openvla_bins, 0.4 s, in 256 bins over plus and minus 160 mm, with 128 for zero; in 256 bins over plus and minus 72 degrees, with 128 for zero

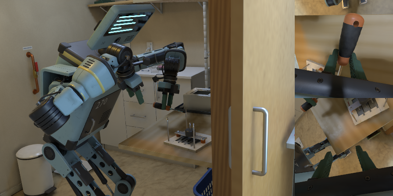R -44 -3 1221, 26 71 66, 60 42 -68, 54. L 93 46 1542, -13 99 2, 70 7 71, 26. Base. Camera 542, -7 -96 -26

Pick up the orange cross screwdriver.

167 89 192 133 102 88 126 123 117 105 128 59 140 0 128 128 128
